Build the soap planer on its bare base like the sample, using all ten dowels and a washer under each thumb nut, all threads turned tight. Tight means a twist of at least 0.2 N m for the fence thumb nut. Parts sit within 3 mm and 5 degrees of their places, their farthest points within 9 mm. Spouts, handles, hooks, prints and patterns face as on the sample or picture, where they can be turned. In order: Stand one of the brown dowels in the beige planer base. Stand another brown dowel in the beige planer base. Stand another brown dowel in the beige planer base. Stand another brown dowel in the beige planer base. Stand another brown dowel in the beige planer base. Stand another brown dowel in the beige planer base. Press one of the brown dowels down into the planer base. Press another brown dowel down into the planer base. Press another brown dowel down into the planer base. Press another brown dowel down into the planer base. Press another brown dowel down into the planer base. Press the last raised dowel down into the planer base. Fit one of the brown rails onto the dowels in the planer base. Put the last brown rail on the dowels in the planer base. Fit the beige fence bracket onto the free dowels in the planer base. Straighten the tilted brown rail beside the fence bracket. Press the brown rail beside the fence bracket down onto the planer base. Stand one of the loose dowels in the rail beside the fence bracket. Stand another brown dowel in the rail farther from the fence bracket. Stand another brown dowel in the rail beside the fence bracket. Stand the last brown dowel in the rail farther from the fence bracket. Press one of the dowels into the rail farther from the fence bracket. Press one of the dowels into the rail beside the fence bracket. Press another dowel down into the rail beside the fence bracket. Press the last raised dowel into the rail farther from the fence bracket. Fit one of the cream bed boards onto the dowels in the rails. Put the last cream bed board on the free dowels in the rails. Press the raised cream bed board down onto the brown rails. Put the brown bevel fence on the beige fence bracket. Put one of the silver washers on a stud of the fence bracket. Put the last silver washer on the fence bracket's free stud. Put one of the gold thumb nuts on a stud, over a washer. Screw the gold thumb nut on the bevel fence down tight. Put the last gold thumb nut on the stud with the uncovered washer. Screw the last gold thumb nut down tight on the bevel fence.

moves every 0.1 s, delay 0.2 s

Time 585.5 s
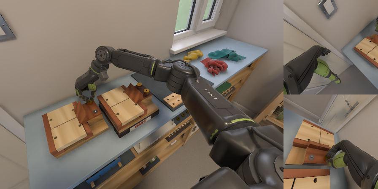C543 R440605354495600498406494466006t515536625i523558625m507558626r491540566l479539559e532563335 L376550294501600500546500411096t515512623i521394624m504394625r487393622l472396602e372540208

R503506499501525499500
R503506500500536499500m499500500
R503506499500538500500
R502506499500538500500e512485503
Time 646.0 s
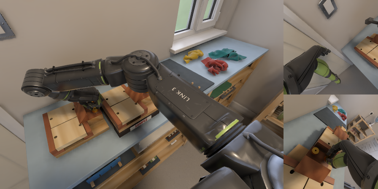C543 R449603341505600503581494558007t517536625i524559626m506558625r491540566l479539559e502546322 L376549294501600500545500411096t515512623i521394624m504394625r487393622l472396602e373539208

hold
Rt499500500
R501498501
hold
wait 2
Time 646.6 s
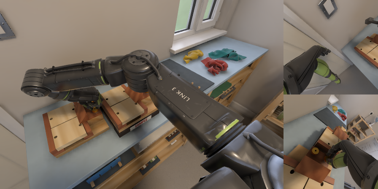C543 R449603341505600503581494558007t515536625i524558626m506558625r491540566l479539559e502546322 L376549294501600500545500411096t515512623i521394624m504394625r487393622l472396602e373539208

R502499499500477500500
R503499499500454500500
R504499499500445500500
R503499499499445500500
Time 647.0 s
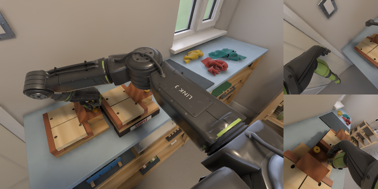C543 R450603342504600505557494582007t515536625i524558626m506558625r491540566l479539559e509543326 L376549294501600500545500411096t515512623i521394624m504394625r487393622l472396602e373539208

R502499499499445500500
R502499499500445500500
R502499499500445500500e554498513
R502499500500446501500
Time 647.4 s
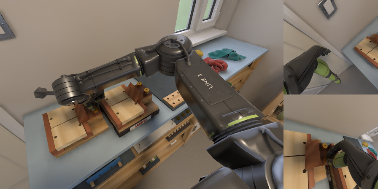C543 R450603341500600505479495598007t515536625i524558626m506558625r491540566l479539559e529540334 L376549294501600501545500411096t515512623i521394624m504394625r487393622l472396602e372539208

R502499500499450501500e544502505
R502500500499454500500
R502499501499458500500
R501499502499464501500
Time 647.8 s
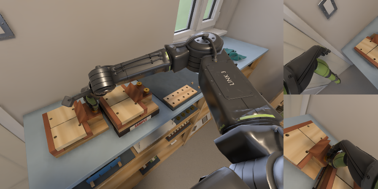C543 R450603341497600503418496556007t515536625i524558626m506558625r491540566l479539559e547540337 L376548294501600500545500411096t515512623i521394624m504394625r487393622l472396602e372539208

R500499502499467501500
R501499502500468501500
R501498501500467501500e497530503
R501499501500466500500e491540502
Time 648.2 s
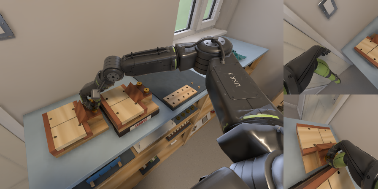C543 R450603342495600500400495509007t515536625i524558626m506558625r491540566l479539559e551544337 L376548294501600501545500411096t515512623i521394624m504394625r487393622l472396602e372539208

R501501500500466500500e484540500
R501505499500477501500
R501508499501493501500
R502508500501513500500
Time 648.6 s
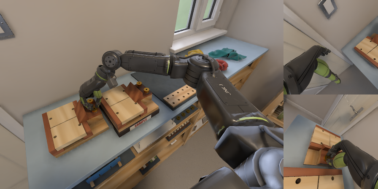C543 R449604342495600497406494466007t515536625i524558626m506558625r491540566l479539559e547559337 L376548294501600500545500411096t515512623i521394624m504394625r487393622l472396602e372539208

R503508500500528499500
R503508500500535499500
R503508499500537499500i499500500e509492499
R503508499500536499500m501500500
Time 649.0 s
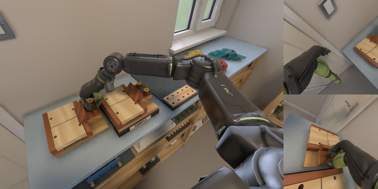C543 R449604342494600499400494497007t514536625i524557625m506558625r491540566l479539559e551555338 L376548294501600501546500411096t515512623i521394624m504394625r487393622l472396602e372539209

R502508499500536499500
R502508499500540499500t502501500
R502508499500544499500i500501500
R501508499500548499500
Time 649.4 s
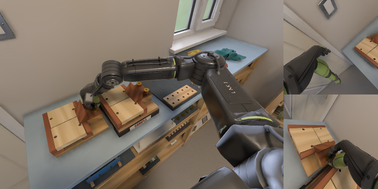C543 R449604342495600503418494557007t514536625i523557625m507557625r491540566l479539559e550554338 L376549294501600501545500411096t515512623i521394624m504394625r487393622l472396602e372539209

R501508499500552499500t503501499e454503496
R500508499500555500500e446501492
R500507500500556500500e445504488
R500507499500556499500m499501501e443496484
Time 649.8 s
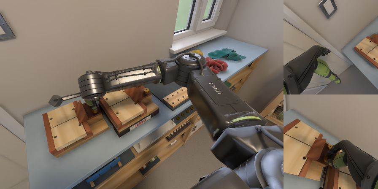C543 R449604342498600505470495595007t513535624i523557625m507557625r491540566l479539559e532554337 L376549294501600501545500411096t515512623i521394624m504394625r487393622l472396602e372539209

R500507499500556499500t504503500m499502501e445481479 Le500499498
R499507500501556499500i501502501e449481475
R499507501501556500500t505503500e454496474
R500504501501545500500e464496477
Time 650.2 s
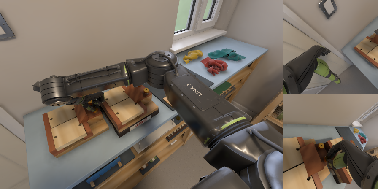C543 R449604342504600504550495586007t513535624i523557625m506557625r491540566l479539559e510548329 L376549294501600501545500411096t515512623i521394624m504394625r487393622l472396602e372539209

R500499501501524500500e482494486
R501496501501497501500t504502500i501501501
R502496501500469501500
R503497500501452501500t498500500i500499500m501499500
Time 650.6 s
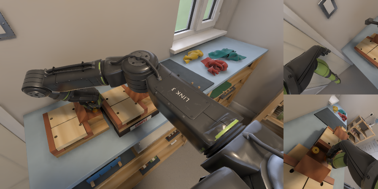C543 R449603341505600503577494563007t518537624i524559626m506559626r491540566l479539559e503545323 L376549294501600500546500411096t515512623i521394624m504394625r487393622l472396602e373539208

R503498499501446501500t497499500
R503498499500445500500t497498500i499499499m500499500
R502499499500445500500
R502499500500445500500
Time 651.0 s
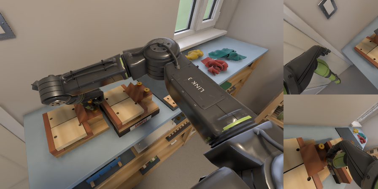C543 R450603341501600505512494599006t516537624i524558626m507558626r491540566l479539559e520540331 L376548294501600501545500411096t515512623i521394624m504394625r487393622l472396602e372539208

R502499500499445500500e554500512
R502499500499447501500
R502499500500451501500e541503504
R502500500500455501500
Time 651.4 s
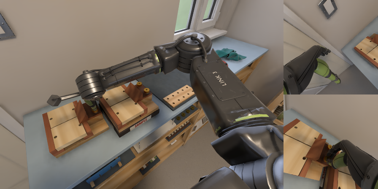C543 R450603341497600504436495577007t515536624i524558625m506558626r491540566l479539559e541540337 L376549294501600501545500411096t515512623i521394624m504394625r487393622l472396602e372539208

R501499501499461501500
R501499502499466500500
R501499502500468500500
R501499502500468501500
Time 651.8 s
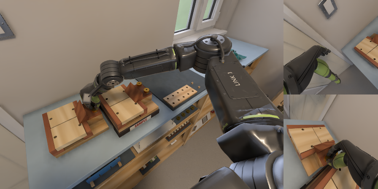C543 R450603341496600501404496527007t515536624i524558625m506558626r491540566l479539559e551542337 L376549294501600500545500411096t515512623i521394624m504394625r487393622l472396602e372539208

R501499502500466501500e495535503
R501499501500465500500e489544501
R501502500500470500500e483537501 Le499502501
R501507500500484501500
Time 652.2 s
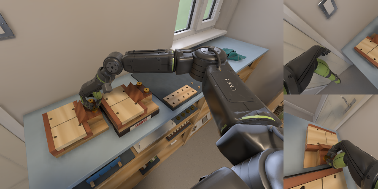C543 R450604342495600498402495478007t515536624i524558625m506558626r491540566l479539559e549555338 L376549294501600500545500411096t515512623i521394624m504394625r487393622l472396602e372539208

R501510498500500500500
R503508499501519499500
R503508499501532499500t500501500
R503508499500536499500
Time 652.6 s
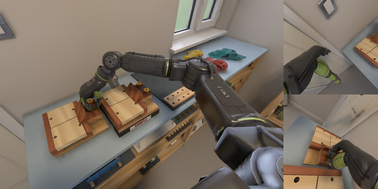C543 R449604342494600498403494476006t514535624i523557625m506557625r491540566l479539559e549558338 L376548294501600501545500411096t515512623i521394624m504394625r487393622l472396602e372539208

R503508498499536499500i500501501m501501500e506492500 Le500500502
R502508498499536499500e499497500 Le500500501
R502508498500538499500i501502501
R502508498500542499500t502501500m500501501
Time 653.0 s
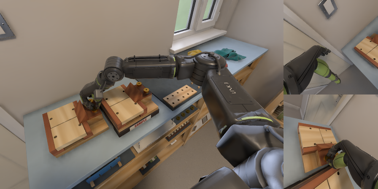C543 R449604342495600501404495528006t513536624i523556625m507557625r491540566l479539559e552554338 L376549294501600500546500411096t515512623i521394624m504394625r487393622l472396602e372539209

R501508498500545500500t503501500i501503501
R501508498500549500500
R500507498500554499500i501504502e451501495
R499507499500556499500i501505502e443503490
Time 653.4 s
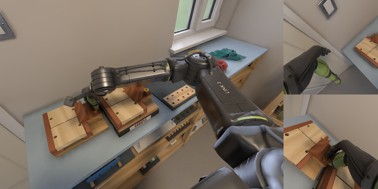C543 R449604342496600504441495581006t513536624i524556625m507557625r491540566l479539559e541554338 L376549294501600501545500411096t515512623i521394624m504394625r487393622l472396602e372539209

R499507499500556499500t504502501e444503486
R499508499500556500500e445490482 Le500500499
R499508500501556500500t505502500i501507502e446478477
R498507501501556500500m499501501e451489475
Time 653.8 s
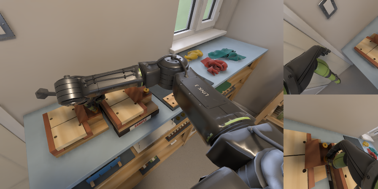C543 R449604342501600505520495598005t513536625i523555625m507558625r491540566l479539559e518552333 L376549294501600501545500411096t515512623i521394624m504394625r487393622l472396602e372539209

R498507502501554500500t506501500i501507502e457498474
R499503502501537500500t506501500e471494480
R500498502501515500500
R501497502i502506501m500499500
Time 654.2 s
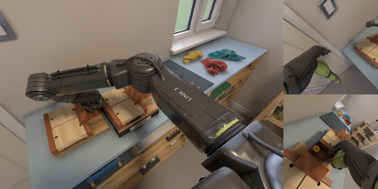C543 R449605341506600503579494561006t516537625i523557626m506559626r491540566l479539559e502547323 L376549294501600501546500411096t515512623i521394624m504394625r487393622l472396602e372540209

R501497502501501501500t501500499i500499499
R502497501t500500499i499496498m501499499
Ri499496499
Rt498500500
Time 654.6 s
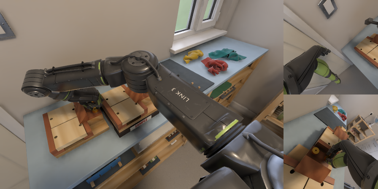C543 R449604341506600503581494558007t518537624i524560626m506558626r491540566l479539559e501546322 L376549294501600500545500411096t515512623i521394624m504394625r487393622l472396602e373539208

Rt497499500i500499500
R501499500500491500500
R502499500500470500500
R503499499500453501500
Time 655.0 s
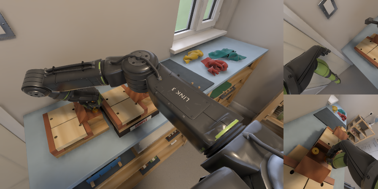C543 R449604341505600503578494562007t516536624i524558625m507557625r491540566l479539559e502546323 L376549294501600500545500411096t515512623i521394624m504394625r487393622l472396602e373539208

R503498499500446501500
R503498499500445500500
R502499499500445500500
R502500498499445500500
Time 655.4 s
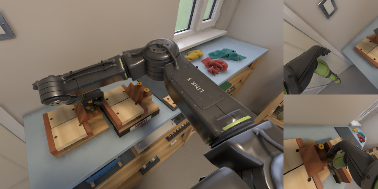C543 R450603342501600506514494599007t515536624i524558625m507558625r491540566l479539559e519540331 L376549294501600501545500411096t515512623i521394624m504394625r487393622l472396602e372539208

R502499499499445500500e554500512
R502499500500447501500
R502499500500451501500e541503504
R502500500499455500500
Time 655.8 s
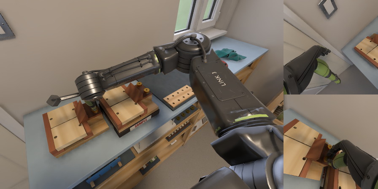C543 R450603341497600504438495578007t515536624i524558625m507558625r491540566l479539559e541540337 L376549294501600500545500411096t515512623i521394624m504394625r487393622l472396602e372539208

R501499501499460500500
R501499502499465501500
R501499502499467501500
R501498502500468501500
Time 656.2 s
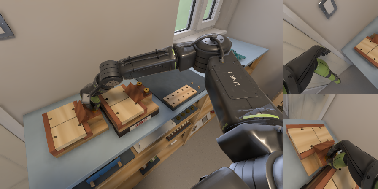C543 R450603341496600501404496528007t515536624i524558625m507558625r491540566l479539559e551542337 L376548294501600501545500411096t515512623i521394624m504394625r487393622l472396602e372539208

R500498501500467500500e494534503
R500499501500465500500e487542502
R501502500500469501500e484536500
R502507499500482501500
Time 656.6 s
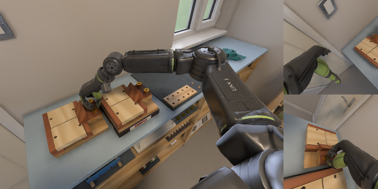C543 R449603342495600498402495480007t515536624i524558625m507558625r491540566l479539559e549554338 L376548294501600501546500411096t515512623i521394624m504394625r487393622l472396602e372539208

R502508499501498500500
R503508499501517499500
R503508499500531499500
R503508499500536499500
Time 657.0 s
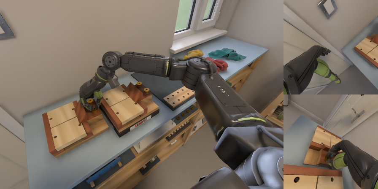C543 R449604342494600498403494475007t515536624i524557625m507557625r491540566l479539559e549558338 L376548294501600501545500411096t515512623i521394624m504394625r487393622l472396602e372539208

R503508499500537499500t501501501e507493500 Le500499501
R503508499500537499500e500499500 Le500499500
R502508498500537499500
R502508498500541499500i500501501m499500501
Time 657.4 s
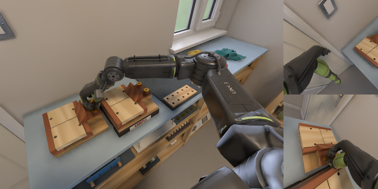C543 R449604342494600501404494527006t514536624i524557625m507558625r491540566l479539559e552554338 L376549294501600500545500411096t515512623i521394624m504394625r487393622l472396602e372539209

R501508499500545500500t502500500
R501508499500549500500t503500500e462502498
R501508499500553499500e451500495
R500508499500556499500i501503501
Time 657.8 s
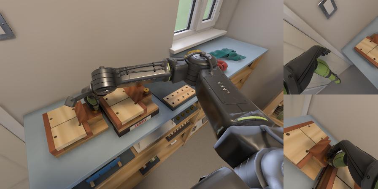C543 R449604342496600504440494580006t513536625i523556625m506557625r491540566l479539559e542554338 L376549294501600501545500411096t515512623i521394624m504394625r487393622l472396602e372539209

R500508499500556499500t504501500m501502501e443507486
R499508499500556500500e445492482 Le500499498
R499508500500556500500i501504501e445478477
R499507501500556500500t505501500e450486475
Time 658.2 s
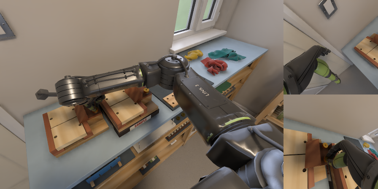C543 R449604342501600505517495598005t513536625i524556625m506557625r491540566l479539559e519552333 L376549294501600501545500411096t515512623i521394624m504394625r487393622l472396602e372539209

R499507501501555500500i501505501m500502501e456498474
R499503501501539500500e468495479
R500498501501517500500
R501496502501488501500t503499500
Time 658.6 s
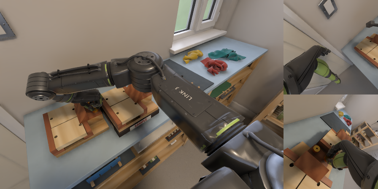C543 R449604341506600503579494562006t516537624i524558625m506559625r491540566l479539559e502547323 L376549294501600501545500411096t515512623i521394624m504394625r487393622l472396602e372539209

R502497501500462501500t501499500i500499500m500499500e527492517
R504497500500449501500t498499500i499498500
R504497499501445501500t496500500i499497500
R503498499501445501500
